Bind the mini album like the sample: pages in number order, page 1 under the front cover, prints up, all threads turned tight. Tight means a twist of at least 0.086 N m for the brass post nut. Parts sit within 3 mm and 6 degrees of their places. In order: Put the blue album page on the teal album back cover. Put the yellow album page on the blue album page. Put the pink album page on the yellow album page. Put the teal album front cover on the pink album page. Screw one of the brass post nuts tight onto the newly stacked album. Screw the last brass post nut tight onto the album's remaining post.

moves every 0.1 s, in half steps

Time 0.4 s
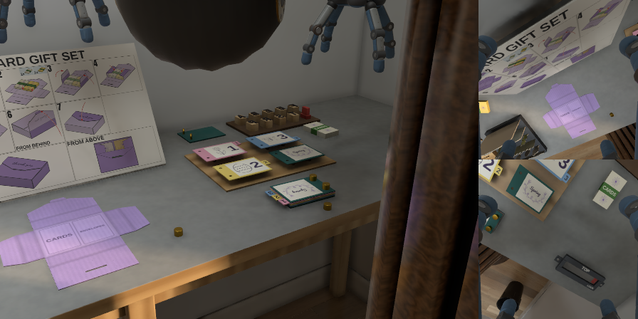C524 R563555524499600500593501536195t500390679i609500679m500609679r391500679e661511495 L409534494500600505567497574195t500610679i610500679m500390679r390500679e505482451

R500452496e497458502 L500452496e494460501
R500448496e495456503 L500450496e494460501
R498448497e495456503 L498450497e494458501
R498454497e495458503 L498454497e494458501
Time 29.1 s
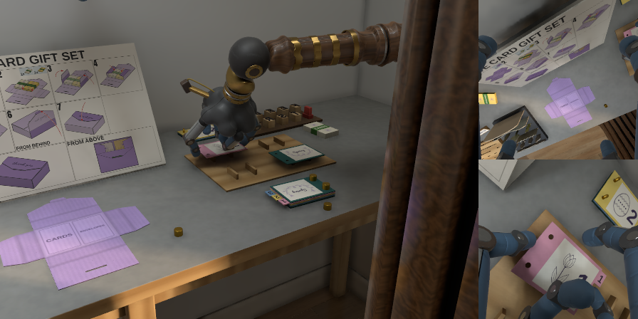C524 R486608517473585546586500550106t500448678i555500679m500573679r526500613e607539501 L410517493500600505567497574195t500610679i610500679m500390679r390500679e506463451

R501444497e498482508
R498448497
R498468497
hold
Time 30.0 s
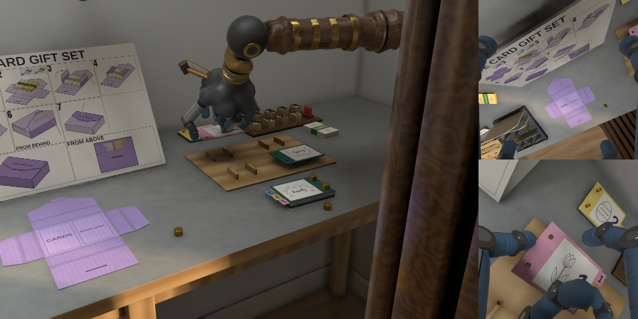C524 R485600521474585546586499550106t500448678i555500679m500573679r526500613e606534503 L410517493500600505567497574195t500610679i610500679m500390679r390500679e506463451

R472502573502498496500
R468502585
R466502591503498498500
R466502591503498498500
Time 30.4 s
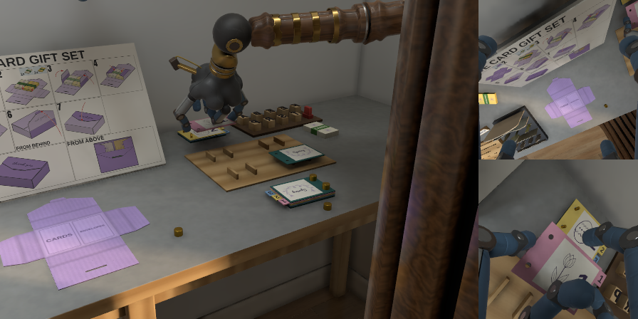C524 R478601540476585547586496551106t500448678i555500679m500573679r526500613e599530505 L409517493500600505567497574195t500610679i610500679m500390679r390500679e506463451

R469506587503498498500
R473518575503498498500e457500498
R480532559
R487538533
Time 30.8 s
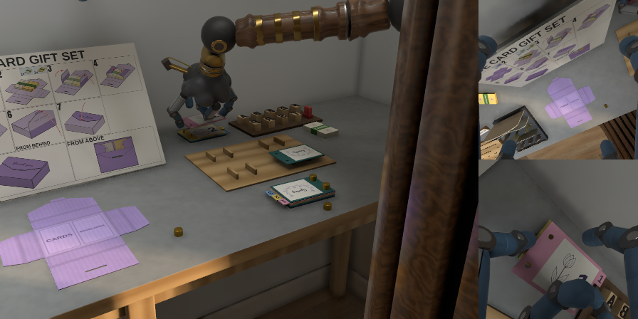C524 R472606556477585548585494552106t500448678i555500679m500573679r526500613e590528506 L409517493500600505567497574195t500610679i610500679m500390679r390500679e506463451

R496530512
R500516500
hold
hold
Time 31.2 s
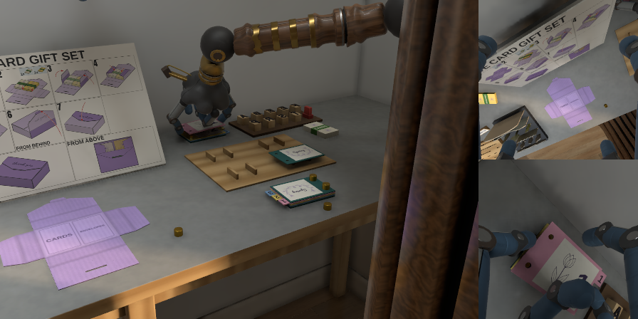C524 R471610559476584548585494552106t500448678i555500679m500573679r526500613e589530505 L410517493500600505567497574195t500610679i610500679m500390679r390500679e506463451

hold
R501502497502498499500
R501504497
R501504497500498500500
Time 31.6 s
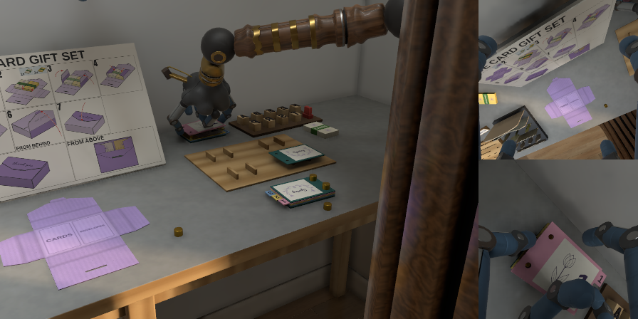C524 R472611559476584549585493553106t500448678i555500679m500573679r526500613e589530505 L409517493500600505567497574195t500610679i610500679m500390679r390500679e506463451

R501506497
R501508497
R499508498
R499504498
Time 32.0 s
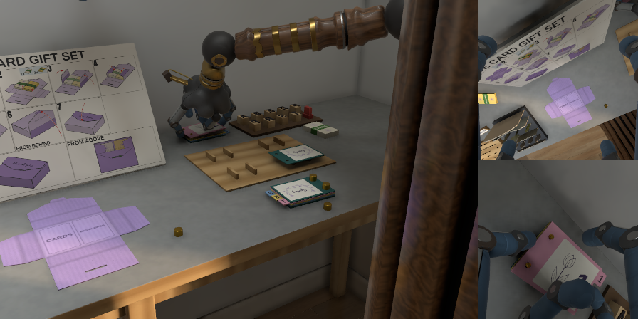C524 R472613559476584548584494553106t500448678i555500679m500573679r526500613e589531504 L410517493500600505567497574195t500610679i610500679m500390679r390500679e506463451

R498502497
R500500496
hold
Rt500499501m498498499
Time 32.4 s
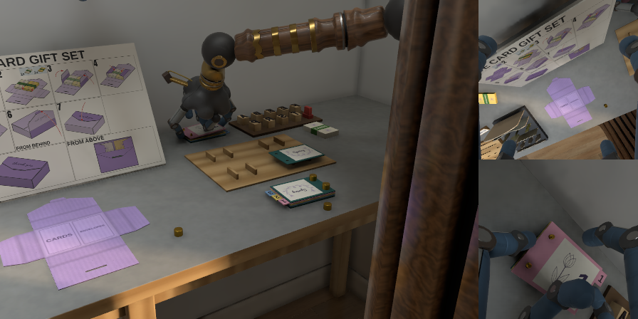C524 R472613559476584548584493553106t500448678i555500679m501573679r526500613e589532504 L410517493500600505567497574195t500610679i610500679m500390679r390500679e506463451

Rm497497498
Rt500488500m498507499
Rt500481499m500513500
Rt500483498m502513500
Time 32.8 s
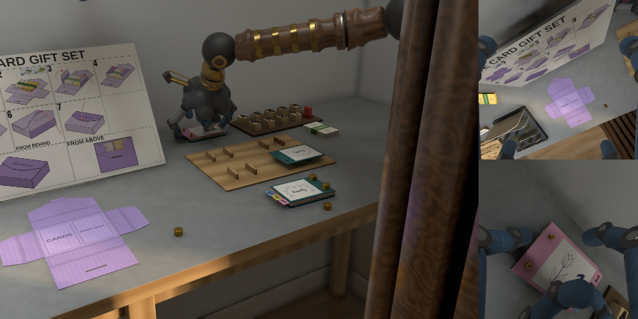C524 R472613559476584548584494553122t500437679i555500679m499579678r526500613e589532504 L410517493500600505567497574195t500610679i610500679m500390679r390500679e506463451

Rt500484497m502509500
Rt500495498m501499501
Rt500506501m500496501
Rt500512502
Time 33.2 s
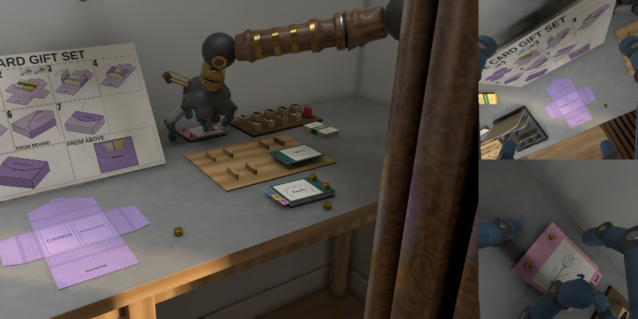C524 R472613559476584548584494553138t500427677i555500679m501585679r526500613e589532504 L409517493500600505567497574195t500610679i610500679m500390679r390500679e506463451

Rt500511502m499498500
Rt500509501
Rt500509501m499499500
Rt500509501
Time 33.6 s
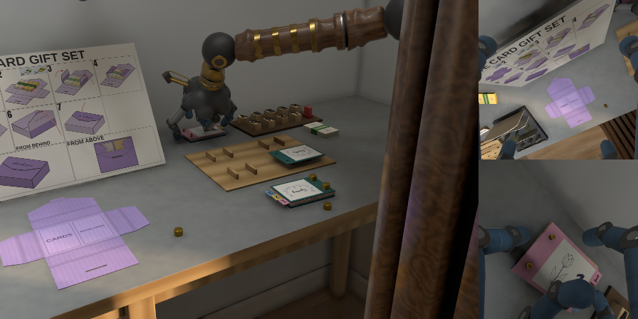C524 R472613559476584548584494553123t500440679i555500679m500583679r526500613e589532504 L410517493500600505567497574195t500610679i610500679m500390679r390500679e506463451

Rt500505501
Rt500498500
R499496498t500491499
R499478498t500485498
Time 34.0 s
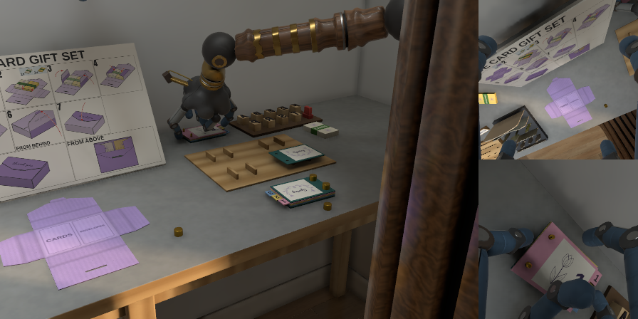C524 R472613559476584548584494553122t500441679i555500679m500582679r526500613e589532504 L410517493500600505567497574195t500610679i610500679m500390679r390500679e506463451

R501456495t500489499
R518436484t500499500
R538430470t500505501
R561450454498502501500t500506501
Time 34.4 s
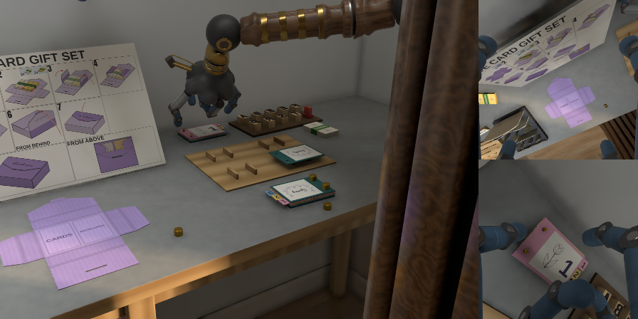C524 R476601556476584549584494553129t500434679i555500679m500582679r526500613e595526507 L409517493500600505567497574195t500610679i610500679m500390679r390500679e506463451

R578480439 L501498497
R586496434498502501500t500502500e588522486
R586500434497502502500
R585502432
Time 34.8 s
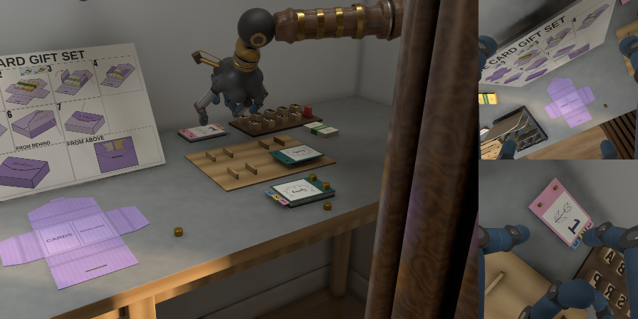C524 R494598542474584548585496552125t500438679i555500679m500582679r526500613e615529504 L410517494500600505567497574195t500610679i610500679m500390679r390500679e506464451

R585500432497502499500
R587500431497502499500
R585502432498502501500
R588502433498502501500
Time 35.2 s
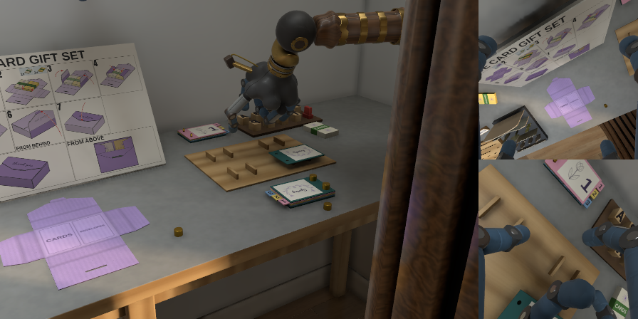C524 R512598528474584547586498551125t500438679i555500679m500582679r526500613e635531499 L410517493500600505567497574195t500610679i610500679m500390679r390500679e506463451

R586502434497502499500
R579514438496502500500e575516454
R569526444
R544534461
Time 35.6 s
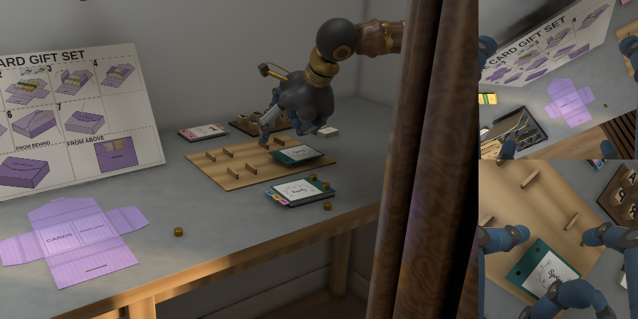C524 R530601516473585546586500550125t500438679i555500679m500582679r526500613e652534489 L410517493500600505567497574195t500610679i610500679m500390679r390500679e505463451

R519536481
R503524493
R499506498500502500500
hold
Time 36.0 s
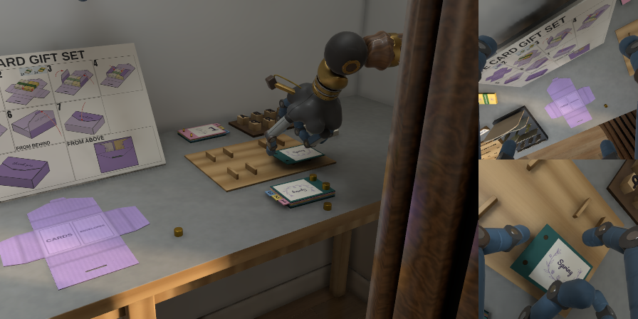C524 R532607514474585546587500550125t500438679i555500679m500582679r526500613e654536486 L409518494500600505567497574195t500610679i610500679m500390679r390500679e505464451

R501498497500500500500
R501500497
R501512497
R501522497
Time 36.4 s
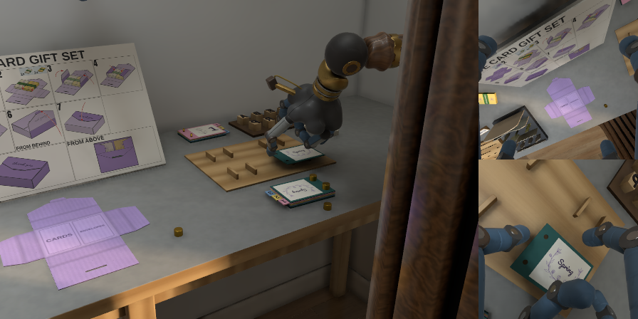C524 R533608514474585546587500550125t500438679i555500679m500582679r526500613e654537486 L410517493500600505567497574195t500610679i610500679m500390679r390500679e505464451

R501522497
R501516497
R501508497
hold
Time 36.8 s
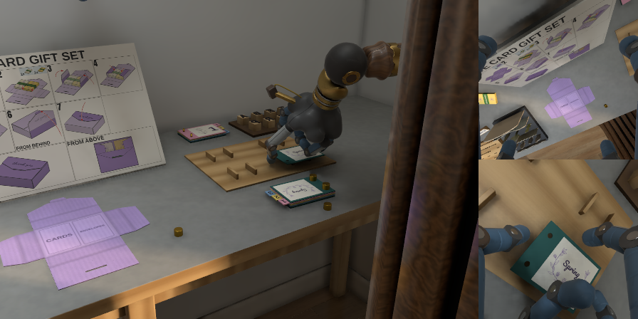C524 R533612513473585546587500550125t500438679i555500679m500582679r526500613e655539485 L410517493500600505567497574195t500610679i610500679m500390679r390500679e505464451

hold
Rt500510500m500490500
hold
hold
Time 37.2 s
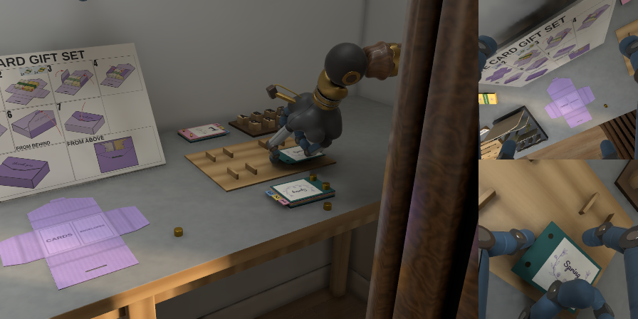C524 R533612513473585546587500550109t500446679i555500679m500574679r526500613e655538485 L410517493500600505567497574195t500610679i610500679m500390679r390500679e505464451

hold
Rt500502499m500497499
Rt500503499m500495499
Rt500504499m500494498
Rt500505499m500493499
Rt500506499m500493499
Rm500492500
hold
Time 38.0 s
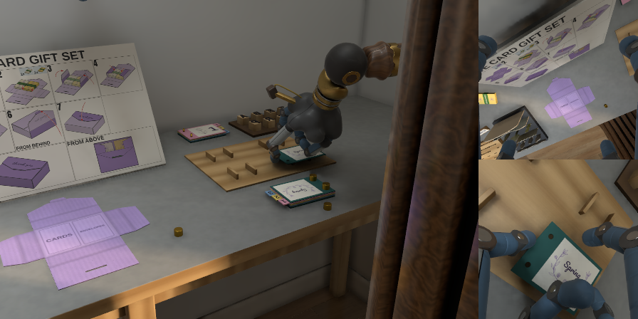C524 R533612513473585546587500550106t500448679i555500679m500573678r526500613e655538485 L410517493500600505567497574195t500610679i610500679m500390679r390500679e505464451

hold
R500486496
R500472496
R499456498
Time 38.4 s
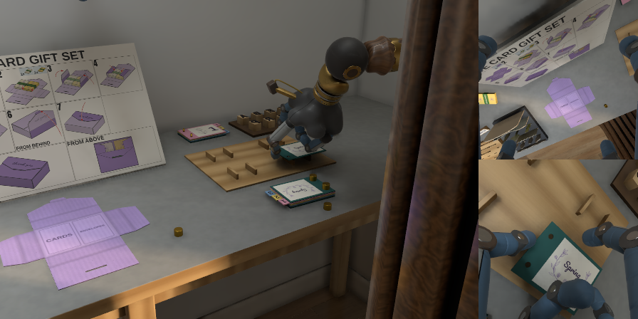C524 R533608513474585546587500550106t500448679i555500679m500573678r526500613e655537486 L410517493500600505567497574195t500610679i610500679m500390679r390500679e505464451

R499448498
R498456497
R498468497
R499484498
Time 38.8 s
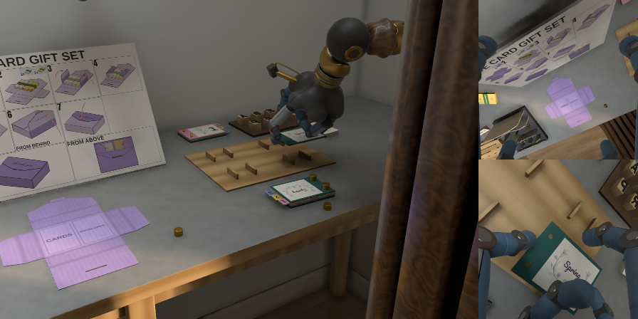C524 R533600513473585546587500550106t500448679i555500679m500573678r526500613e655533488 L410517493500600505567497574195t500610679i610500679m500390679r390500679e505464451

R499494498
hold
hold
R485498509
R469498521
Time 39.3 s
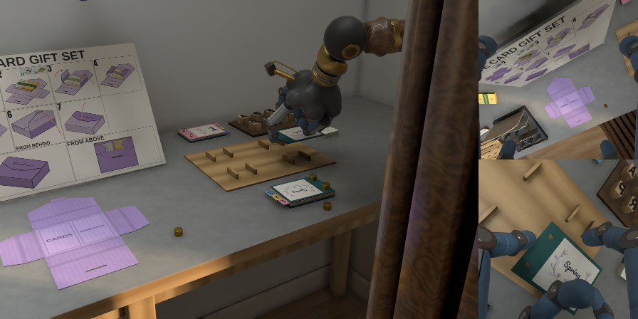C524 R531599515473585546587500550106t500448679i555500679m500573678r526500613e654533489 L410517493500600505567497574195t500610679i610500679m500390679r390500679e505464451

R448500534501500497500
R432500546e429506536
R423500554502498499500e423504535
R421498555502498499500e420498534
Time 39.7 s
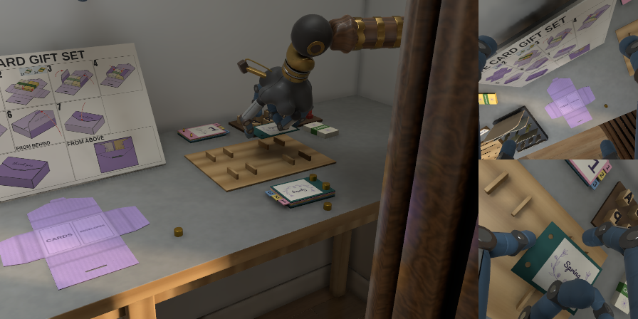C524 R516600526475585546586498551106t500448679i555500679m500573678r526500613e639533496 L409517494500600505567497574195t500610679i610500679m500390679r390500679e505464451

R422496557503498498500e419494533
R420498558
R419498556503498501500
R419498556503498498500
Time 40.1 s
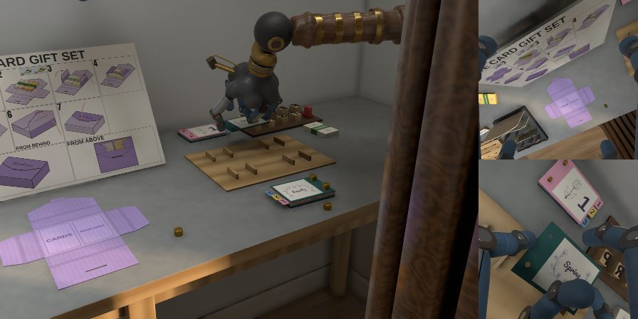C524 R498600539476585547586496551106t500448679i555500679m500573678r526500613e621531503 L410517493500600505567497574195t500610679i610500679m500390679r390500679e506463451

R420498558
R420498558503498501500
R422498557503498501500
R424502556504498500500
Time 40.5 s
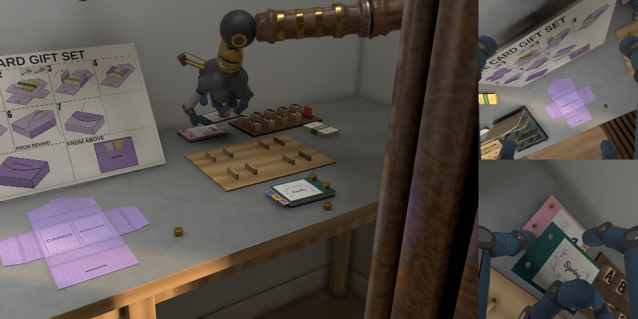C524 R481601551477585547585495552106t500448679i555500679m500573678r526500613e603528506 L409517493500600505567497574195t500610679i610500679m500390679r390500679e506463451

R435520547
R451536535502498499500
R472538519
R490530506
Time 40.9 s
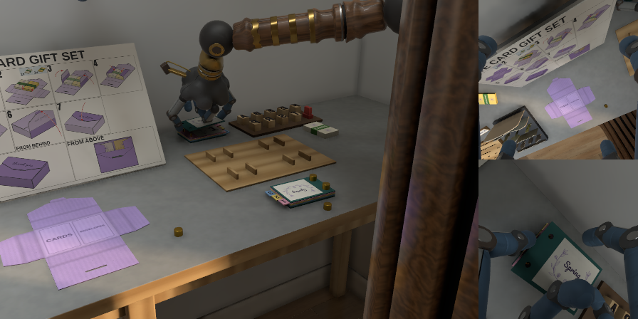C524 R471608558477585547585493553106t500448679i555500679m500573678r526500613e589528506 L409517494500600505567497574195t500610679i610500679m500390679r390500679e506463451

R500516500
hold
hold
hold
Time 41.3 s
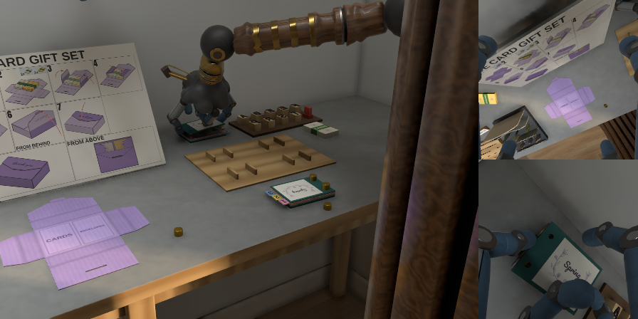C524 R471610558477585548585494553106t500448679i555500679m500573678r526500613e589530505 L410517493500600505567497574195t500610679i610500679m500390679r390500679e506463451

R502500499
R503502501
R502504499
R501506497
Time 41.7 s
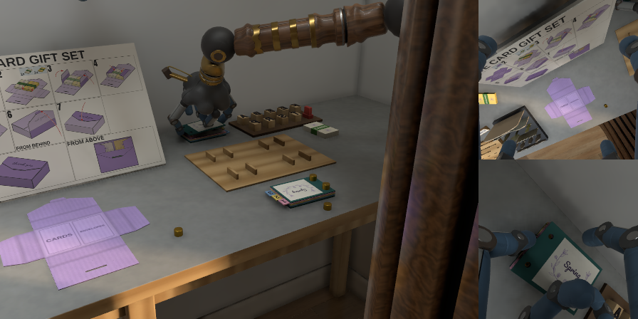C524 R472611559477585548585494553106t500448679i555500679m500573678r526500613e589530505 L410517493500600505567497574195t500610679i610500679m500390679r390500679e506463451

R500508496
R500508496
R498506497
R499502498
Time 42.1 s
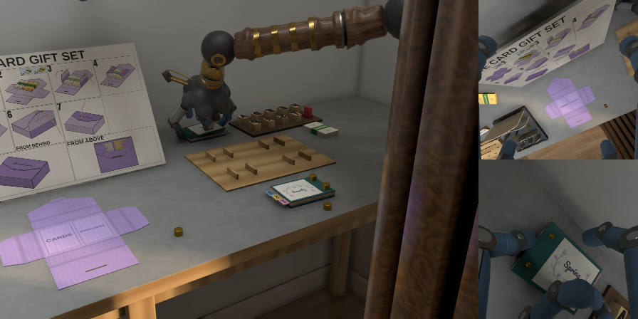C524 R472613559477585547585494553106t500448679i555500679m500573678r526500613e589531504 L410517493500600505567497574195t500610679i610500679m500390679r390500679e506463451

hold
R501498497
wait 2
R505498490
R515498482
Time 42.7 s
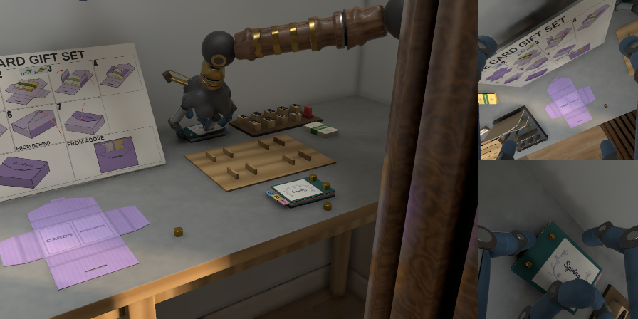C524 R472613558477585548585494553106t500448679i555500679m500573678r526500613e589531504 L409517493500600505567497574195t500610679i610500679m500390679r390500679e506463451

R522498475
R528498469e527514495
R529498466
R527498467
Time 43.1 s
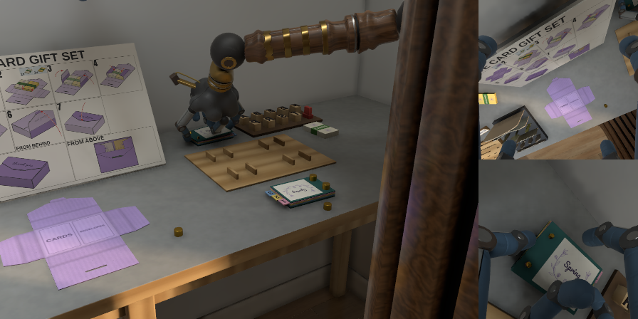C524 R478613552476585548585494553106t500448679i555500679m500573678r526500613e596533504 L410517493500600505567497574195t500610679i610500679m500390679r390500679e506463451

R525498471
R520498476
R514498480
R510498485
